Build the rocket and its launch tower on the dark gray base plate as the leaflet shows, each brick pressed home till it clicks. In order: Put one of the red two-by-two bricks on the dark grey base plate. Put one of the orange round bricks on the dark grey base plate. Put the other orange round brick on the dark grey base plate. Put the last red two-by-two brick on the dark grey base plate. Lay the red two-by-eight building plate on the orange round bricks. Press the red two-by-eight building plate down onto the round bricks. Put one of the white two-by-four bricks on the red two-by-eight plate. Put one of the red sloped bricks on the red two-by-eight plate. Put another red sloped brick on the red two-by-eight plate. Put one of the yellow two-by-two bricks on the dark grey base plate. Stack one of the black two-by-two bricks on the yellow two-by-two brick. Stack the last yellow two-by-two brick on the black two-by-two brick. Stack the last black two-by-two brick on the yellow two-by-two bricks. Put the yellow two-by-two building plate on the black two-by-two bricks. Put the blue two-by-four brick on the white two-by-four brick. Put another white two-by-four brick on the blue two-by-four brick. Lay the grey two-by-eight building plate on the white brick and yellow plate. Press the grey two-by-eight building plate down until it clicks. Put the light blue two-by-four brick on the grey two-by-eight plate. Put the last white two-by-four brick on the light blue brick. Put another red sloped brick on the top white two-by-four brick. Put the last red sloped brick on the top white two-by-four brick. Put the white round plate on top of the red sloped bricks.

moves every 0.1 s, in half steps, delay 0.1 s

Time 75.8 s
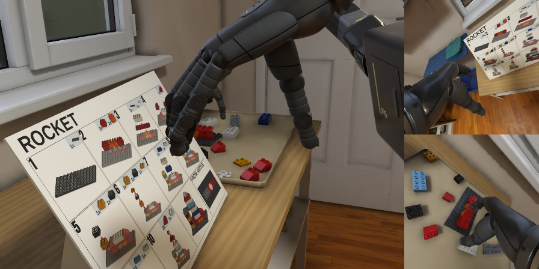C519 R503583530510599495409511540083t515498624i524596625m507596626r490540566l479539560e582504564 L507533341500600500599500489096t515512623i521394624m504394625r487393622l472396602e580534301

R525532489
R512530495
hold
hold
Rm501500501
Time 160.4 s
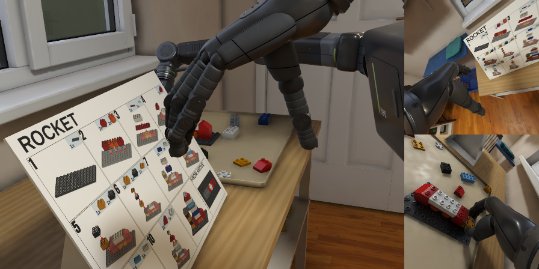C519 R469594543500600498469498405025t515526624i523567625m506566625r490542556l478541551e547537551 L507534341500600500599500489096t515512623i521394624m504394625r487393622l472396602e580534301

R502514496
R502520499
R502524499
R502522499t502533488m499484494r500501499
R503522500
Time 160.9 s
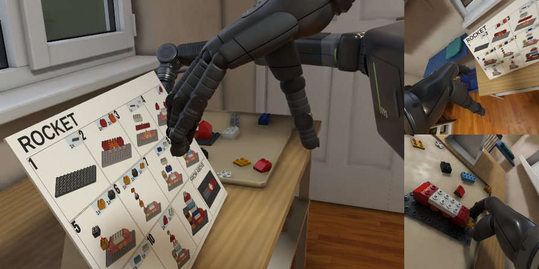C519 R469595542499600498469498405025t515525624i523566625m506565625r490542556l478541551e547538551 L507534341500600500599500489096t515512623i521394624m504394625r487393622l472396602e580534301

R503514500t504534487
R500504500
R500502500
hold
hold
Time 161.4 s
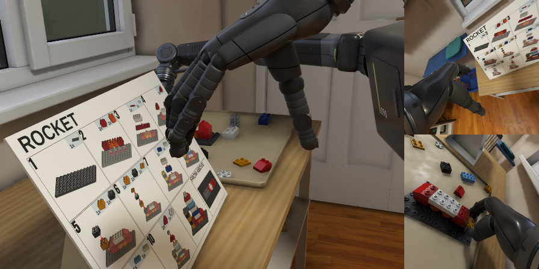C519 R469595542500600498469498405025t515525624i523566625m506566625r490543556l478542551e547538551 L507534341500600500599500489096t515512623i521394624m504394625r487393622l472396602e580534301

hold
R501502502t502518495i499492498m500492497
Rt501500500i500499500m500499500
R501500502t500499500i500501500m500501500
Rt500499500i500502500m500502500
R501498502t500499500i500502500m500502500
R503492500t500498500i500503500m500502500
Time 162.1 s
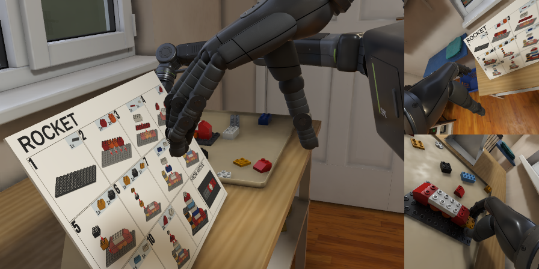C519 R469595542500600498470498405030t515523624i523568625m506568625r490543556l478542551e547538551 L507534341500600500599500489096t515512623i521394624m504394625r487393622l472396602e580534301

R502472499500502500500t500493500i500507500m500507500r500499504l500499503
R496452493500506500500t500495500m500507500r500499503
R474448467500518500500r500498507l501498506
R450456438503530500500r500499504l501499504e485470482
R437470419503538500500e479472476
